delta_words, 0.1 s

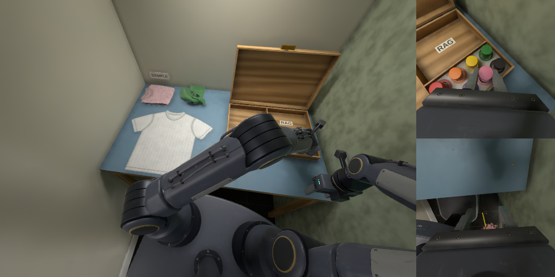R 397 584 141, 0 100 0, 99 0 -14, 60. L 443 620 370, 52 76 39, 60 0 -80, 31. Base. Head 17 57. Camera 705, 0 84 54, 100 0 0

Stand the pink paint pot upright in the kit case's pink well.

R right 0 L down 6 tipaway 0 close 3 B500500500
